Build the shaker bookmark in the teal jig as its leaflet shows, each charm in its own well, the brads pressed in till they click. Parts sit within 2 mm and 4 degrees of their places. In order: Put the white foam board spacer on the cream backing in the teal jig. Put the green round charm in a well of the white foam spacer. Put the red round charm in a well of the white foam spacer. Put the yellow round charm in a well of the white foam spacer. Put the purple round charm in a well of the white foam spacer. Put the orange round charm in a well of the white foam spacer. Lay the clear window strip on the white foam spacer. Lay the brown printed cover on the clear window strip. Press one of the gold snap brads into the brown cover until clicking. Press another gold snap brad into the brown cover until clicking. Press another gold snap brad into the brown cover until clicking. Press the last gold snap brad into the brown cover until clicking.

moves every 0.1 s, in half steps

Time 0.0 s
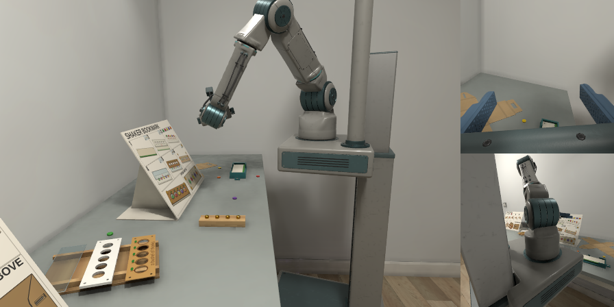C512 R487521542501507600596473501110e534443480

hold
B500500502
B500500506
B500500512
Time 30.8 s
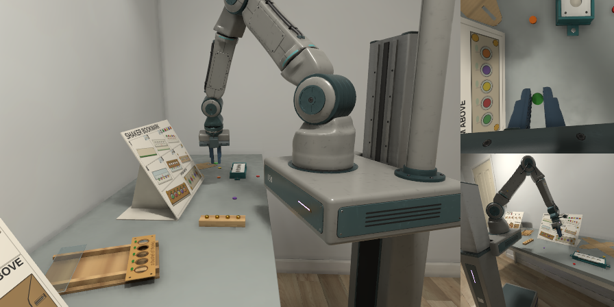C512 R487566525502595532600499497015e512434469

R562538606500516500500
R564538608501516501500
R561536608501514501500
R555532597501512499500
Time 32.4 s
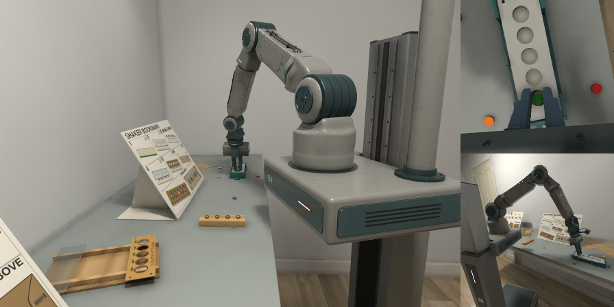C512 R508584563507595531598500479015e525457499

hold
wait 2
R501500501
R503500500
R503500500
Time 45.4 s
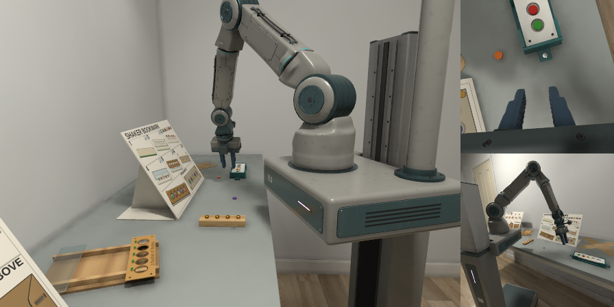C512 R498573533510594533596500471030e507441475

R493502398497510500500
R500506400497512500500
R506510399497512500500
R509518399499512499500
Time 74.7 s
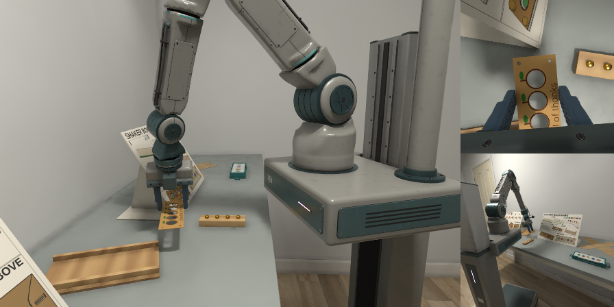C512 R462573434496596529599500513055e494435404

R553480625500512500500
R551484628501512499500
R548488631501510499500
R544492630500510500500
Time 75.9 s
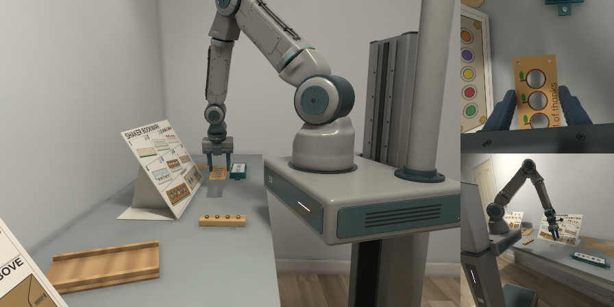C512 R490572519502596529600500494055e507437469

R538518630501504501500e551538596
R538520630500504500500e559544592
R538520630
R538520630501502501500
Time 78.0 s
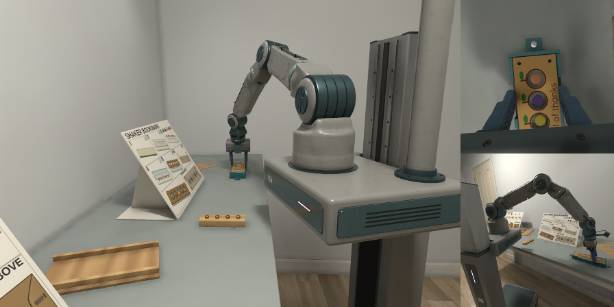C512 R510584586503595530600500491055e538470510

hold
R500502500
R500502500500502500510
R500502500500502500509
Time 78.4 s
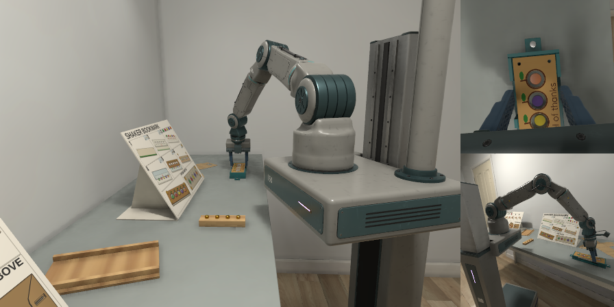C512 R510584586503595530600500491059e538470510

hold
hold
R501486499
R498466496
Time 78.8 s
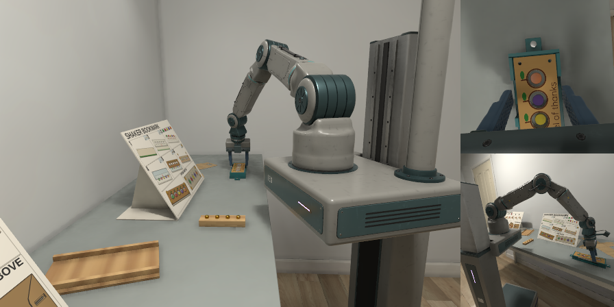C512 R510582586503595530600500490064e538470509

R492456476
R485460443
R475468417500502500460
R472472406499502499460
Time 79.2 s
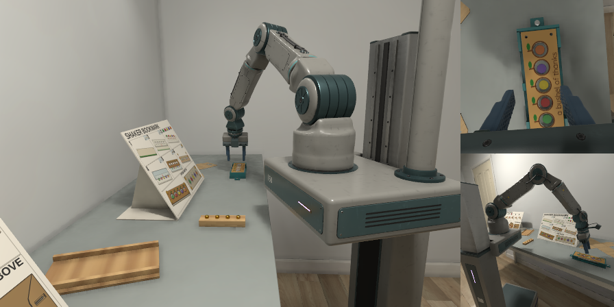C512 R506574572503595530599500490043e535458503

R472474403499502499462
R473474405
R472476403
R471476405
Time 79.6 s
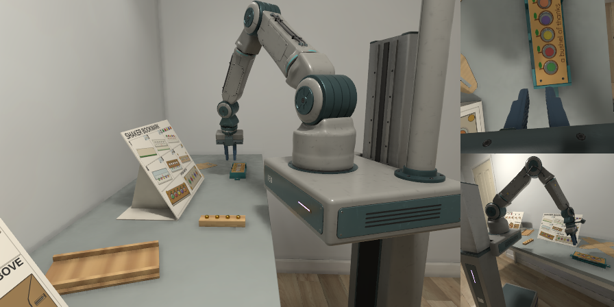C512 R501569554503595530599500489021e527445490

R471476405499502499500
R473476405
R473476405500502500500
R472474403499502501500
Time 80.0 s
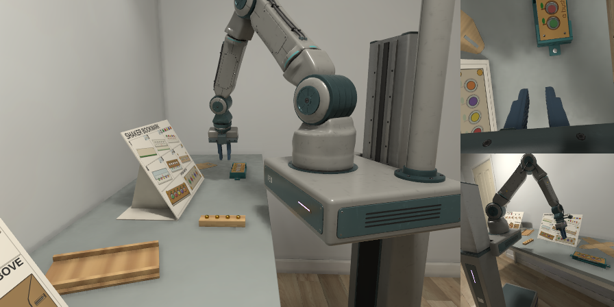C512 R494563530503595530599500488021e519435476

R472474403499502499500
R473476405499502499500
R471476405
R472476403499502499500
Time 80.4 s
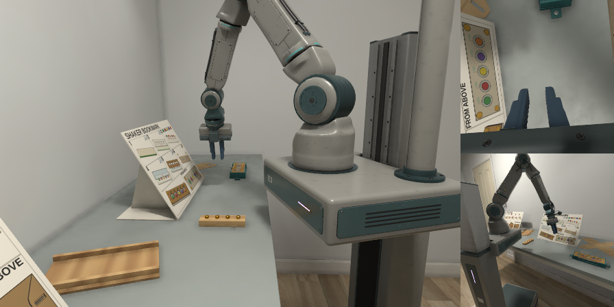C512 R488559512504596529599500487021e516428461

R472476403
R472476403500502500500
R472476406
R474478410499502499500
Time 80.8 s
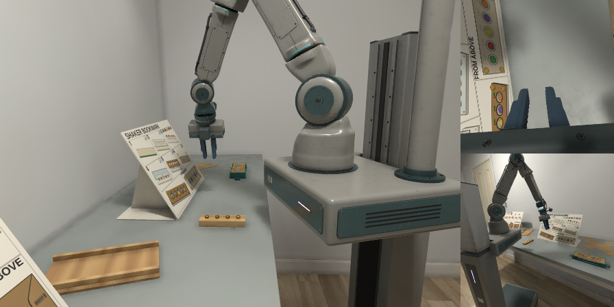C512 R482553491504595530599500485021e516422447

R479482426499502499500
R485488448
R492494471
R497498489
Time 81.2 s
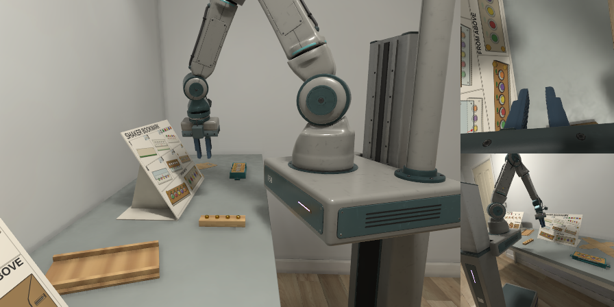C512 R479550479505595529599500484021e517420441

hold
hold
B500500502
B500500510
B500500522
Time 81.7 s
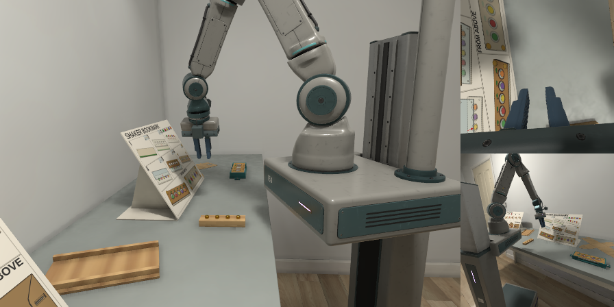C512 R478550478505596529599499485021e517420440

R499498499 B500500534
B500500544
B500500553
B500500561
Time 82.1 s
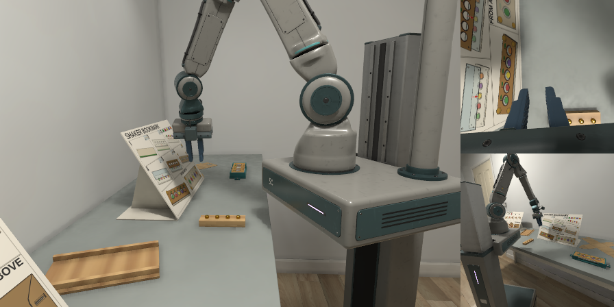C512 R472550466501596529600499498021e515420434

R500500497 B500500567
B500500572
B500500577
B500500579
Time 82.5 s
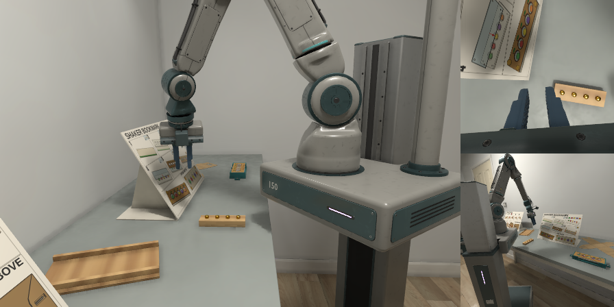C512 R466550444495596529598499519021e515420422

B500500580
B500500579
B500500577
B500500572
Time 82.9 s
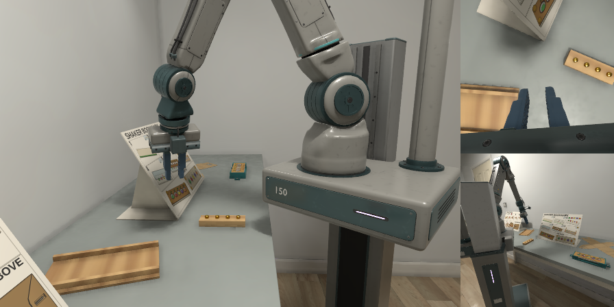C512 R465550419488596527591499542021e518420409

B500500566
B500500558
B500500550
R499500501 B500500540
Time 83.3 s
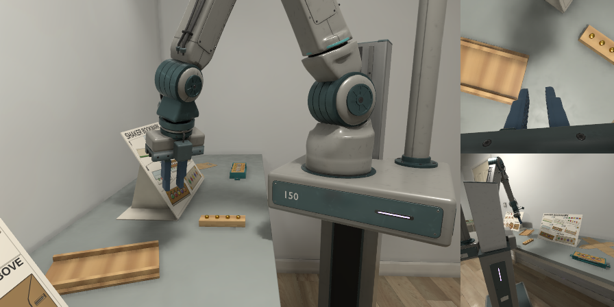C512 R468550400484596525582499557021e522420399

B500500530
B501500519
B500500508
R500502503 B495500503
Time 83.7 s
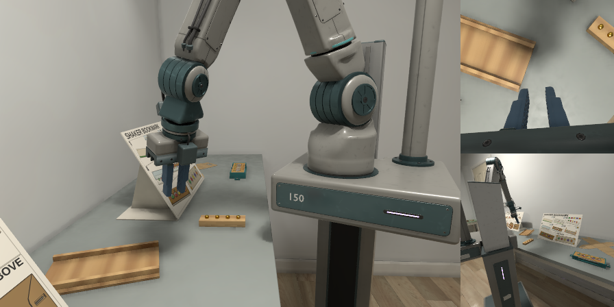C512 R469550393482596523578499563021e523420396

R500500503 B484500505
B472500510
B461499515
B452499518
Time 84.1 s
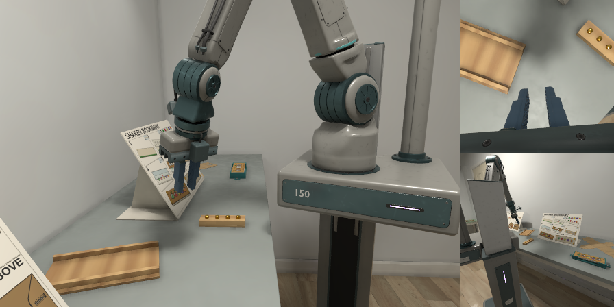C512 R475550400481596523576499565021e529420405

B445499521
B439499522
B436498525
B435498525
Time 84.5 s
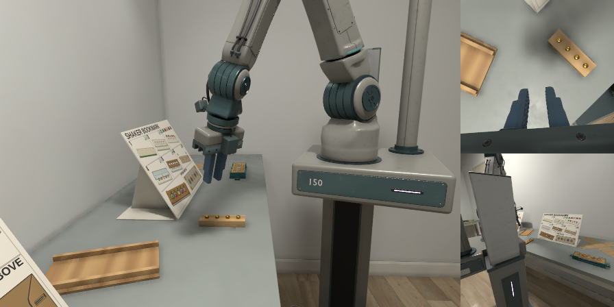C512 R490550417480596521572499570021e543420424

B437498523
B441499521
B447499519
B455499517
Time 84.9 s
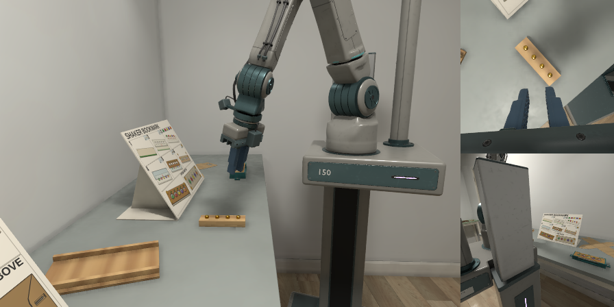C512 R503550434478596520567500575021e556420445

B465499514
B476500509
B488500503
B497500498
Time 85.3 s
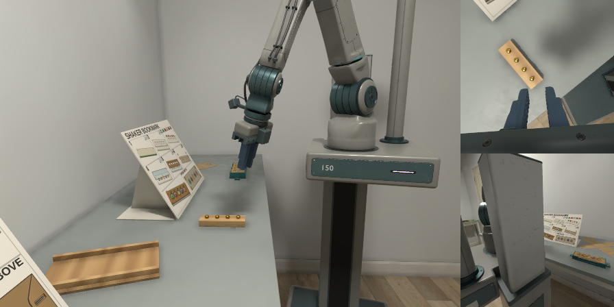C512 R509550442478596519564500577021e561420455

B500500490
B500500479
R500500503 B500500467
B500500457
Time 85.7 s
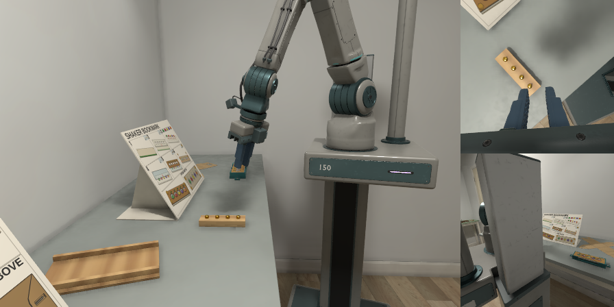C512 R506550447479596521569500573021e559420457

R499500501500502500500 B500500448
B500500441
B500500434
B500500428
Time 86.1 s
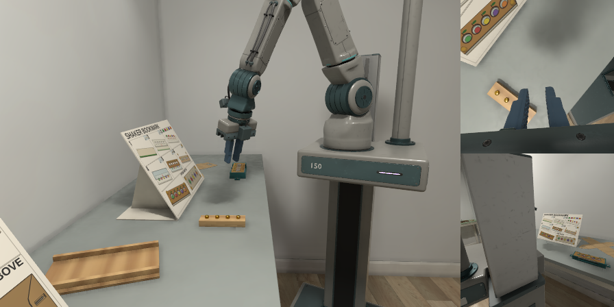C512 R499550465483596524581499559021e553420465

B500500424
B500500421
B500500420
B500500420
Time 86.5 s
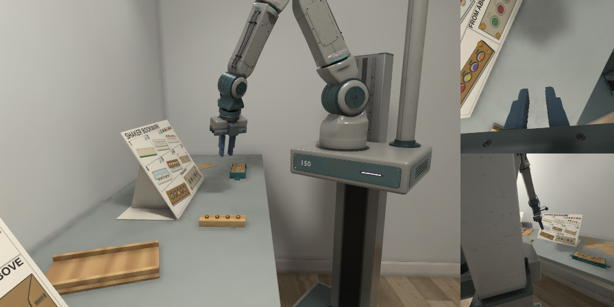C512 R496550489489596527592499539021e548420477

B500500422
B500500426
B500500431
B500500438
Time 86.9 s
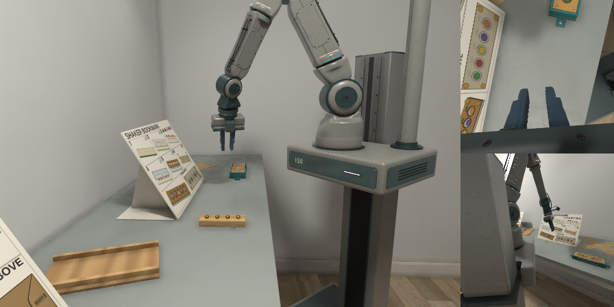C512 R497550513495596529599499517021e546420489

B500500445
B500500454
B500500464
B500500475
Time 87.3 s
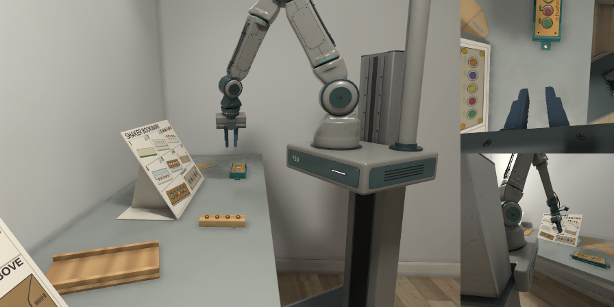C512 R501550528500596529600500503021e546420497

B500500485
R500500497
hold
hold
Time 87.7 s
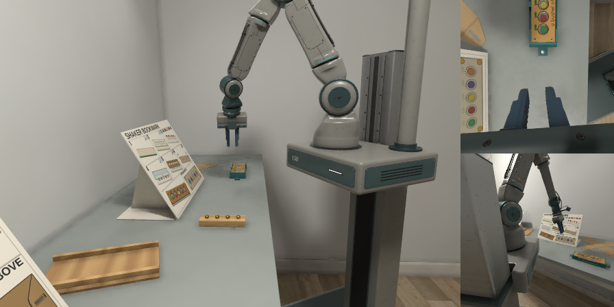C512 R502550530501596529600500500021e546420499

hold
R492506479500494500500 B500500500
R484514455500486500500
R477520433500478500500
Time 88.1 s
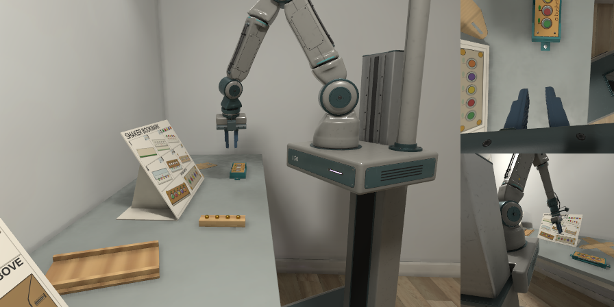C512 R501552526499596529600499505021e545421497

R474524416500472500500
R476528408500470500500
R478528403500470500500
R482528402500470500500
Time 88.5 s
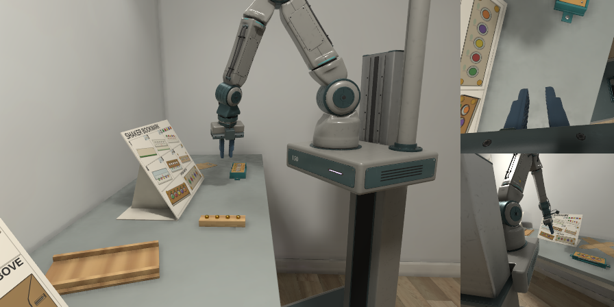C512 R495557506493595529596499526021e539423488

R487528401499470501500
R493528401499470501500
R500528402500468500500
R504530401500468500500
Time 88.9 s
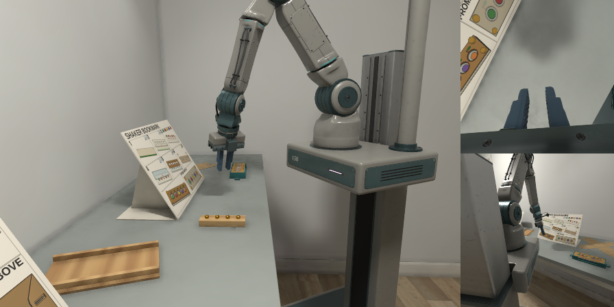C512 R493563485486595526588499548021e535427475

R510530401499470499500
R517528402499470499500
R522528403499470501500
R526528404499470501500
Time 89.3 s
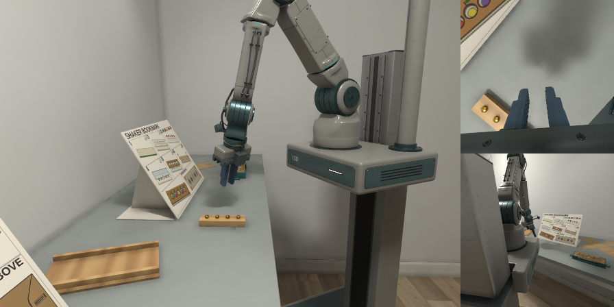C512 R497570463481596522574500567021e534431460

R530528405500470500500
R533526414500470500500
R534524422500472500500
R526518439500480500500
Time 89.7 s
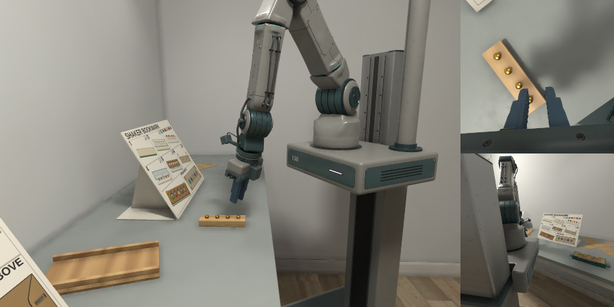C512 R503576444476596518558499582021e538435445

R517512461499488499500
R508506483499494499500
hold
hold
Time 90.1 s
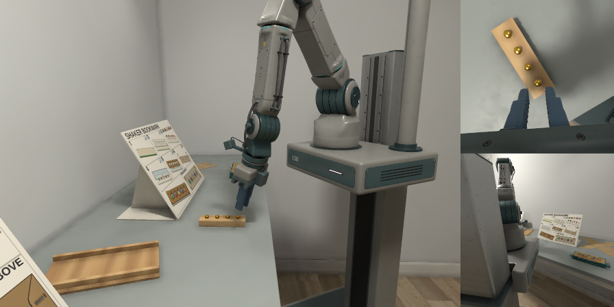C512 R506577439476596516553499585021e539437441

hold
R492510506e494510492
R485522511e491520481
R485528511e492524473
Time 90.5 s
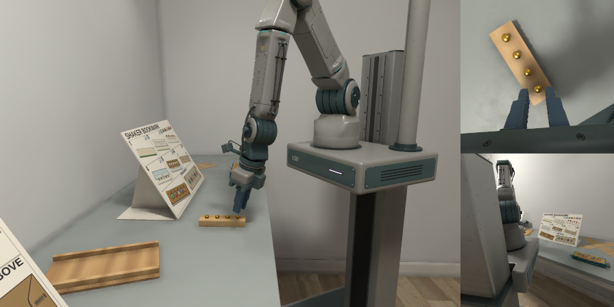C512 R504581440476596516553499585021e538439440

R489526509499498501500e495524473
R495522506e494520480
R500518503e491516489
R499510501e494508497
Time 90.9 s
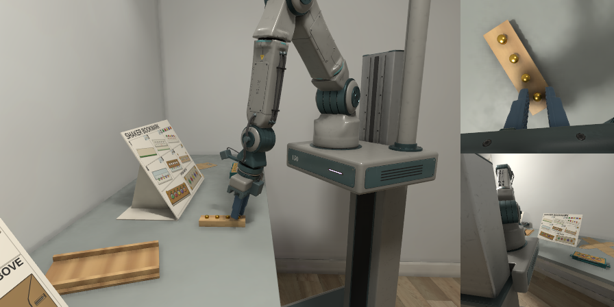C512 R503585441475596515552500585021e536443435

Re499504499
hold
R500500500500500500479
R500500500
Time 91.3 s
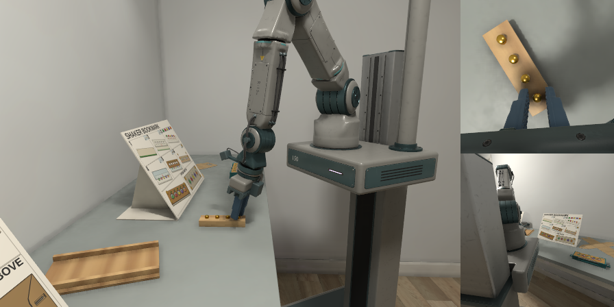C512 R502585441475596515553500585010e536444435

hold
hold
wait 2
R499476501e511480515
R493456510500502500500
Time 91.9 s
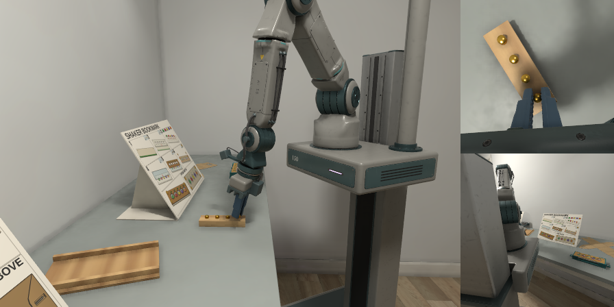C512 R502583441475596515552500585010e537442436

R475456545500508500500
R455470581500516500500
R443480606500520500500
R444486620500522500500
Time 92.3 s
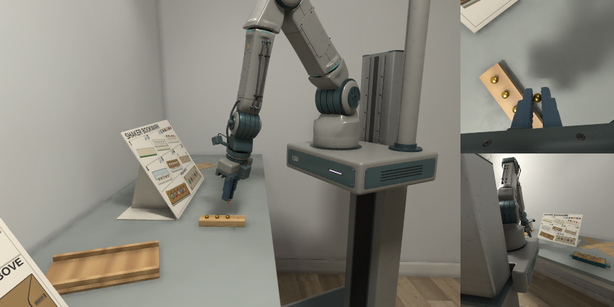C512 R494576457477596518561500579010e532436451

R450488628500524500500
R457490632501524501500
R464494633501524501500
R470496633500524500500
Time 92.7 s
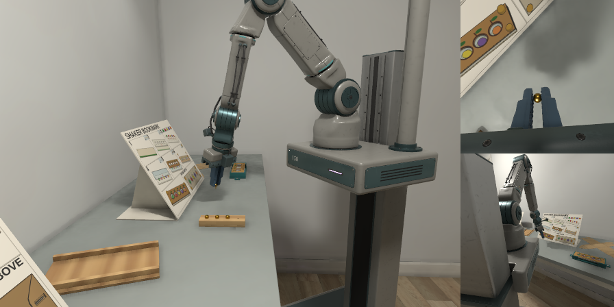C512 R485574485480596522574500567010e525435469

R477496634500522500500
R486496636500522500500
R494498636500524500500
R501500637500524500500
